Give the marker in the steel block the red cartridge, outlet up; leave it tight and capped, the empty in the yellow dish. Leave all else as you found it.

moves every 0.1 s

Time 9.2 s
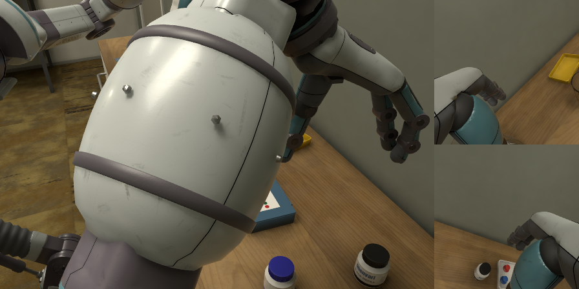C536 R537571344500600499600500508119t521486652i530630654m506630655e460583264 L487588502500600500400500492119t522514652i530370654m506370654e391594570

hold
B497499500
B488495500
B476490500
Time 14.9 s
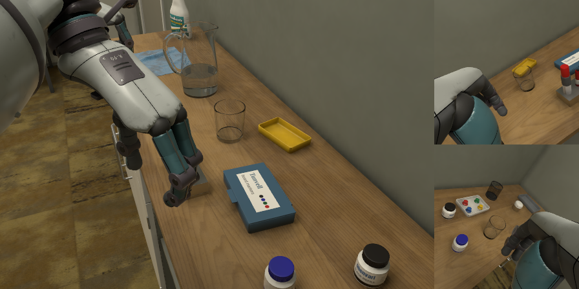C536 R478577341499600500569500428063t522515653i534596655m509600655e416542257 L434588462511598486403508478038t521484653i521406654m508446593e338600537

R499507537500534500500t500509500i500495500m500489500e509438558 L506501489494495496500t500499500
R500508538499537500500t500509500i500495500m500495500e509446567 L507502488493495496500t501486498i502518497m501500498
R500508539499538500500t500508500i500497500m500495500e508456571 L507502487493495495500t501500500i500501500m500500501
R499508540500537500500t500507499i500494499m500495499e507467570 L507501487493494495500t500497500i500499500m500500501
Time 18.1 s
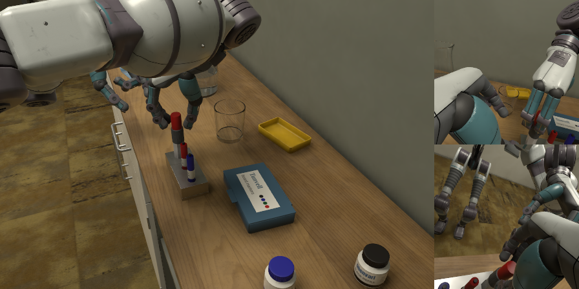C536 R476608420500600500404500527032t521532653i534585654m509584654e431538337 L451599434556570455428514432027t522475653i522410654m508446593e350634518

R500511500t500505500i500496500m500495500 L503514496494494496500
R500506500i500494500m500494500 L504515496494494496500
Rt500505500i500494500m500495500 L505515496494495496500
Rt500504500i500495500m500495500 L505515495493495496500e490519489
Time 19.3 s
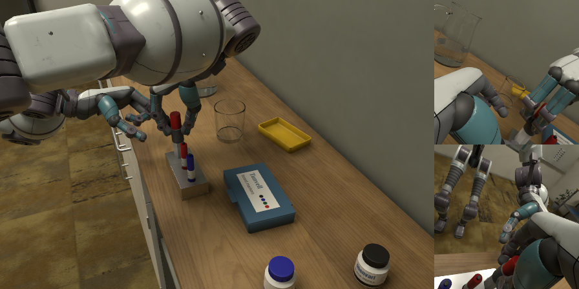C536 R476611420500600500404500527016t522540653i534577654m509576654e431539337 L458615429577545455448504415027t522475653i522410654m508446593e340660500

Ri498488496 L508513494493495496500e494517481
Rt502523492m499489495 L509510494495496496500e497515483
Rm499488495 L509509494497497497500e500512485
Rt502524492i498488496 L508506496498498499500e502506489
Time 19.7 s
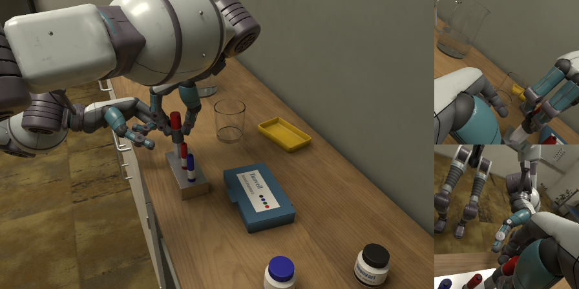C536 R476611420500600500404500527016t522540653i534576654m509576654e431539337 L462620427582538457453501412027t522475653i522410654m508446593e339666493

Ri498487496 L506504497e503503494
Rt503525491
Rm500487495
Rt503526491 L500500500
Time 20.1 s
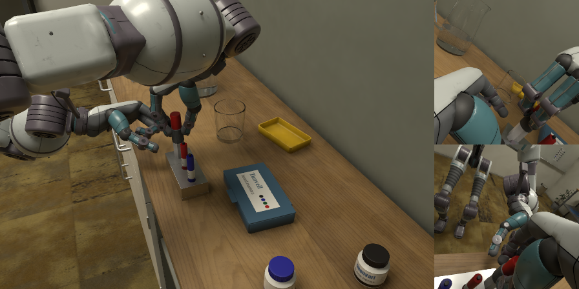C536 R476611420500600500404500527016t522540653i534576654m509576654e431539337 L464621426582538457454500411027t522475653i522410654m508446593e339667492

hold
Rt503527490i497486495m499486494
R500500500500493500500t503528490
R500501500500484500500t503529489i497485495e501513513
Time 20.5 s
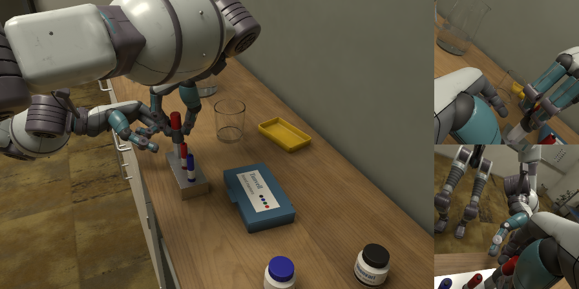C536 R476611419500600500403500523016t522540653i534576654m509576654e431540338 L464621426582538457454500411027t522475653i522410654m508446593e340667491

R500501501500475500500e502523518
R500501501500469499500e503527519
R500501500500463499500e499523525
R500501500499458500500e492499533 Le499499501
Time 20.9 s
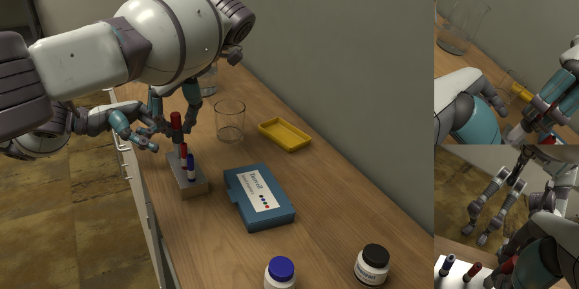C536 R476611420500600501402500481016t526540653i533577655m509575654e432549346 L464621426582538457454500411027t522475653i522410654m508446593e340667491

R499501500499454500500t497528489e484473539
R500501500499450499500e482465530
R500501499499447499500
R500502499499444499500e497486496
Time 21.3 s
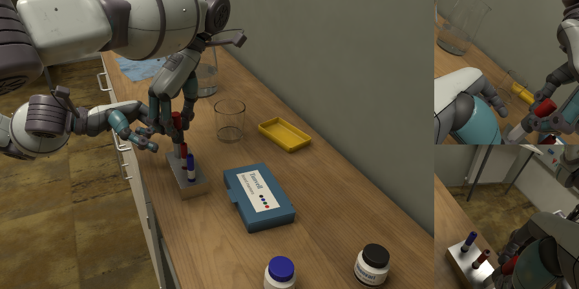C536 R476611420499600501437500422016t524540653i533577655m509575654e426539357 L464621426582538457454500411027t522475653i522410654m508446593e339666492

R500502499500442499500t498528489e507498478
R500501500500441499500e513510463
R500500500501440499500e513507458
R500500500501440499500
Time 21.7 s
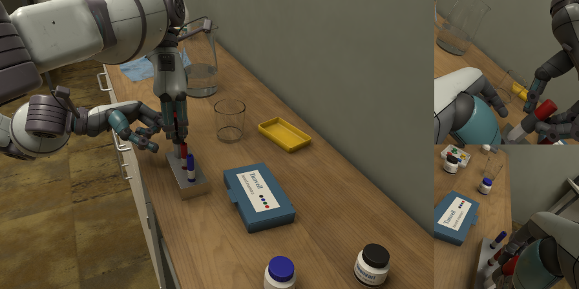C536 R476611420499600500516500401016t522540653i533576655m509576654e430540345 L464621426582538457454500411027t522475653i522410654m508446593e340667492

R499500500501441499500
R499500500501441499500
R499500499501440499500e503496439
R500500499502440500500
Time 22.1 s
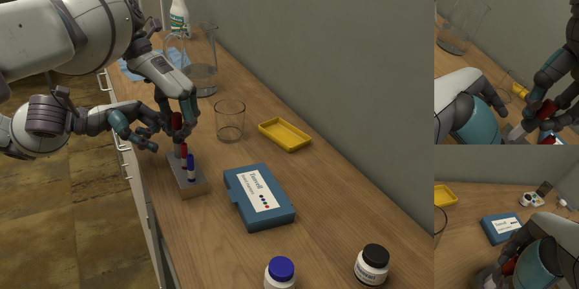C536 R476611420500600499585499447016t522540652i533576654m509576654e431535325 L464621426582538457454500411027t522475653i522410654m508446593e340667492

R500500499502441501500
R500500499502443500500
R499500499502445500500t500524492i498488496m499488495e497515444
R500500499502453500500t500510497i499495498m500495498
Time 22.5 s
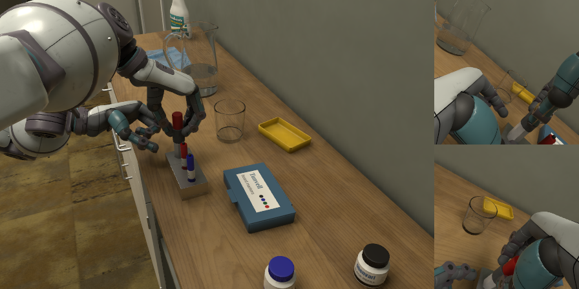C536 R476611420500600498597500526016t522540653i534576654m509576654e431539301 L464621426582538457454500411027t522475653i522410654m508446593e340667492

R500499499502464501500t500499500i500501500m501500500
R500499500502480501500m500501500
Ri500501500m500501500
R500499501501506500500t499500500m500501500
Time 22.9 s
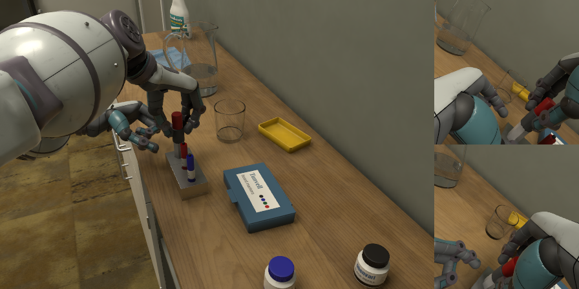C536 R476611420500600499583500556020t522537653i534578655m509578655e431543292 L464621426582538457454500411027t522475653i522410654m508446593e339666492

R500499500501515500500t499499500i500502500m500502500
R499500500500529500500t499495500i500506500m500507500e501486523
R500500500500542501500t500494500i500507500m500507500
R500500502500551500500t500496500i500504500m500504500
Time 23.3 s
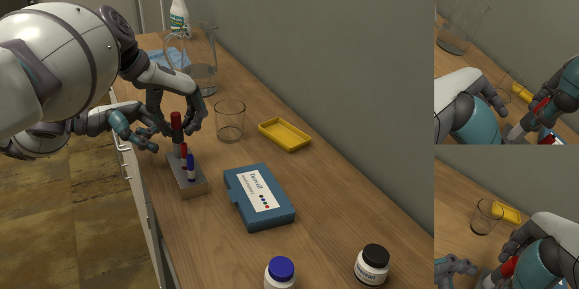C536 R476611419499600501598501521029t521533653i534583655m509583655e431539300 L464621426582538457454500411027t522475653i522410654m508446593e340667492

R500500502499555500500e502486558
R500501502498556500500i500499500
R500500501498557500500
R500500501498557500500e497499561
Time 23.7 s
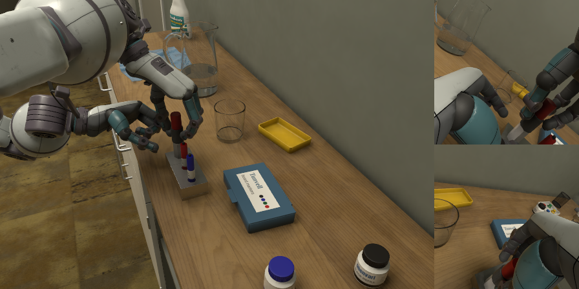C536 R476610420499600502583501445032t521532653i534584655m509584655e432536323 L464621426582538457454500411027t522475653i522410654m508446593e340667492

R500500501498557500500e492493560
R500499501498557500500e498516551
R499500501498557500500e498520545
R500503499498557501500e491504543
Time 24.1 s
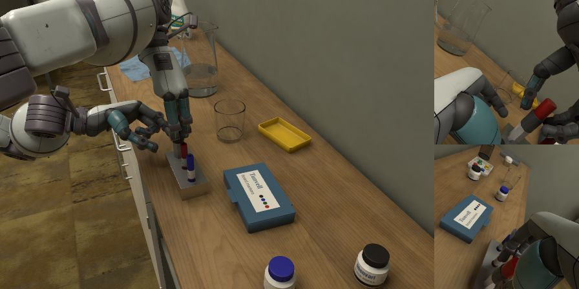C536 R476611420500600501516501401032t521532653i534584655m509584655e430540344 L464621426582538457454500411027t522475653i522410654m508446593e340667492

R501500500499557501500e485487543
R500499501499557501500e487494534
R500498501500557500500e495504520
R501499500500555500500
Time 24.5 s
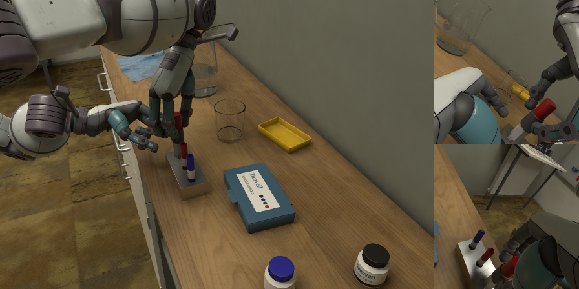C536 R476610420501600500439501421032t521532653i534584655m509584655e426538357 L464621426582538457454500411027t522475653i522410654m508446593e339666492

R502500499501553501500e513528481
R501500499501552501500e518533466
R501501498501552501500
R501500498501553501500
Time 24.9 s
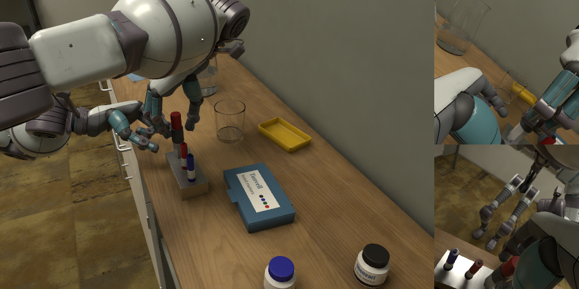C536 R476611420501600499401501484032t521532653i534584655m509584655e432547346 L464621426582538457454500411027t522475653i522410654m508446593e339666492

R499499499501553501500e510503441
R500499499502554501500t500501500i500498500m500497500
R500499499502556501500t500504500i500495500m500494500
R500499499503555501500t500504500i500495500
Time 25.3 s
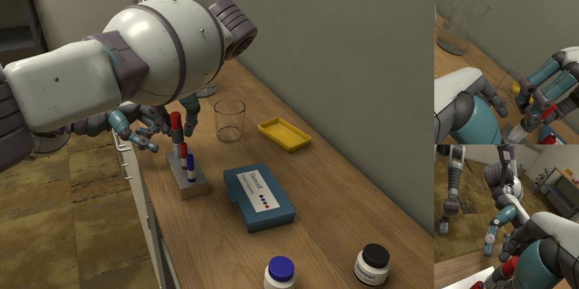C536 R476611420501600498418502558029t521533653i534582655m509582655e434546322 L464621426582538457454500411027t522475653i522410654m508446593e340667492

R499498500503545500500t500504500i500495500m500494500
R499499500503532500500t500504500i500495500m500494500
R500499501502517500500i500495500m500494500
Rt501500500i500499500m500499499
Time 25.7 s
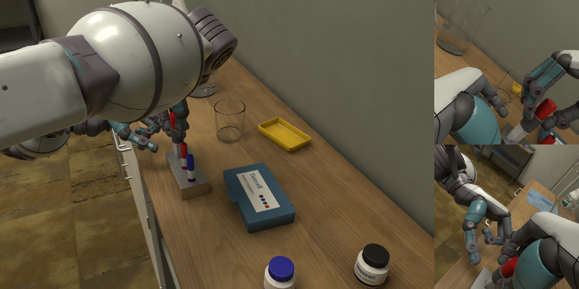C536 R476610419500600499455501589020t521536653i534577655m509576656e432539307 L464621426582538457454500411027t522475653i522410654m508446593e339667492

R501501500501501500500t502512497i499495498m500494497
Rt503524492i498490496m499490494
R500500499501497500500t503529490i498487495m499487494
R500500500500486500500t503524492i498489496m499489495
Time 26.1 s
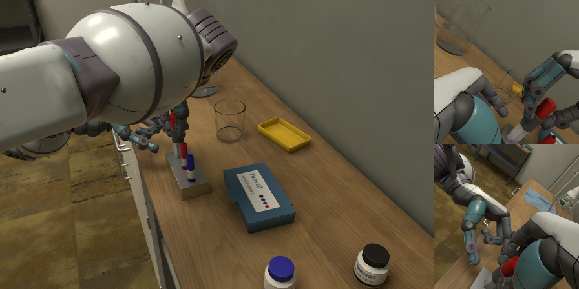C536 R476611419500600500454500589016t521539652i534576654m508575654e432540306 L464621426582538457454500411027t522475653i522410654m508446593e340667492

R500500501500471500500t502521494
R500501502500455500500t502519494i498490497m500490496
R501501501500444500500t502518495m500491497
R501501502499439500500t502517495i498491497
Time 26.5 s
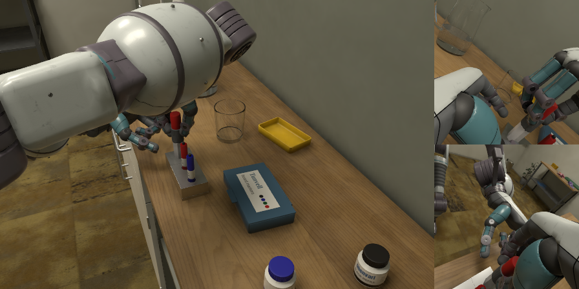C536 R476610419500600501413500549016t522539653i534576654m508575654e435549323 L464621426582538457454500411027t522475653i522410654m508446593e340667492

R500501502499440500500t501516495m500492497
R499500502498447499500
R499500501498455499500t500516496e490493547
R499500500498458499500e485473542
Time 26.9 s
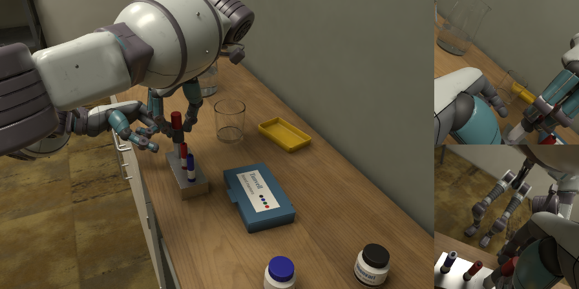C536 R476611420500600502403500475017t522538653i534576654m508574654e432551347 L464621426582538457454500411027t522475653i522410654m508446593e340667492

R499500500498455499500t500515496m500493497e481462538
R500500500499452499500i499492498e482464528
R500501500499448499500e490477511
R500501499499443499500e500490491
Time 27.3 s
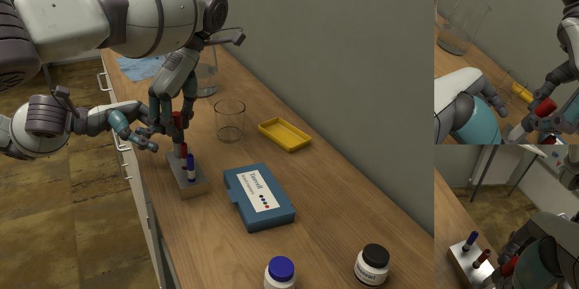C536 R476610420499600501440501420017t522538653i534576654m509574654e426538357 L464621426582538457454500411027t522475653i522410654m508446593e339667492

R500501499499440499500e508501474
R500501500500438499500e514510463
R500500500500438499500e511502457
R500500500500439499500
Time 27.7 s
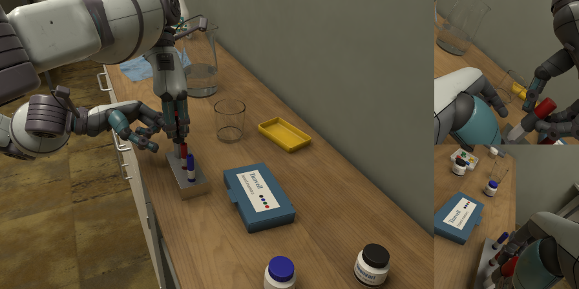C536 R476610420499600500523500403017t522538653i534576654m509574654e430539343 L464621426582538457454500411027t522475653i522410654m508446593e339666492

R500500500501439499500
R500500500501438500500e502488442
R500500499501438500500
R500500499501438500500
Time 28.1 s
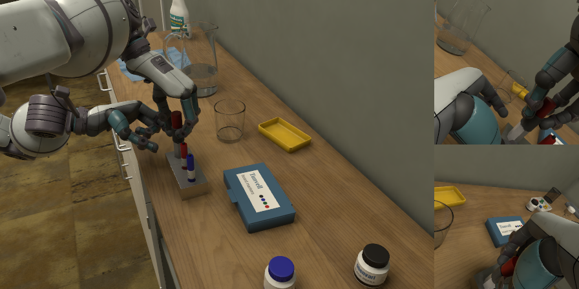C536 R476610420499600499590500456017t522538653i534576655m509574654e431534322 L464621426582538457454500411027t522475653i522410654m508446593e339667492

R500500499502440500500
R499500499502443500500
R500500499502449500500t500509498i499495499m500496499
R500500499502459500500t500502500i500499500m500499500
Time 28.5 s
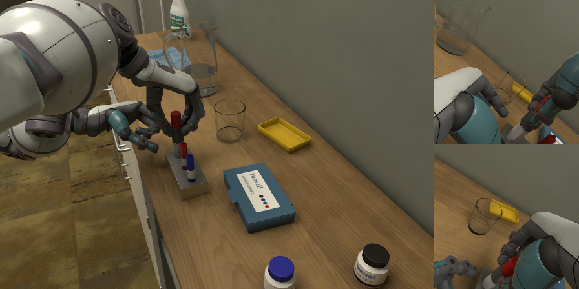C536 R476610420500600498594501534017t522538653i534576655m509574655e431539299 L464621426582538457454500411027t522475653i522410654m508446593e339667492

R500500500502471500500t500499500i500501500m500501500
R500500500
R500499500501500500500t500499499i500501499m500501499
R500499501501511500500i500501500m500501500
